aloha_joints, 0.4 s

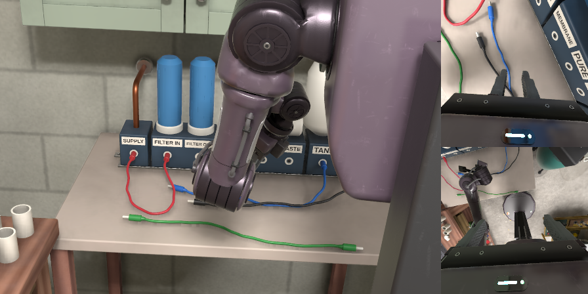R joints 163 -3 -116 82 -80 76 163, 373 44 588, 0 0 -100, 0 -100 0, 110. L joints 13 12 -7 91 -66 -101 136, 501 259 87, 17 38 -91, 91 -42 0, 28. Torso joints 846. Base. Camera -613 203 686, 89 10 -44, 14 -99 4
[0.233, 0.203, -0.130, 1.586, -1.158, -1.769, 2.375, 0.25, 2.841, -0.058, -2.030, 1.426, -1.400, 1.322, 2.844, 1.00, 0.846, 0.000, 0.000, 0.000]

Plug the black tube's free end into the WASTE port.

[0.124, 0.230, 0.076, 1.644, -1.048, -1.810, 2.374, 0.25, 2.840, -0.058, -2.031, 1.426, -1.399, 1.322, 2.844, 1.00, 0.846, 0.000, 0.000, 0.000]
